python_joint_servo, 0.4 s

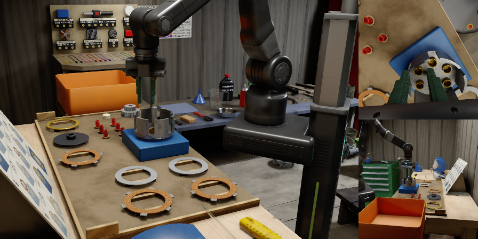R joints -62 29 92 0 59 -49, 329 366 1030, 0 0 -100, -94 -35 0, 27. Torso joints 500. Base. Camera -251 1359 1357, 41 -86 -32, -90 -43 2
arm.servo_j([-1.078, 0.506, 1.602, 0.002, 1.032, -0.856])
arm.gripper.move(0.027)
torso.move(0.500)
base.move(0.000, 0.000, 0.000)

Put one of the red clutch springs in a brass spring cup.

arm.servo_j([-0.945, 0.694, 1.422, 0.001, 1.025, -0.988])
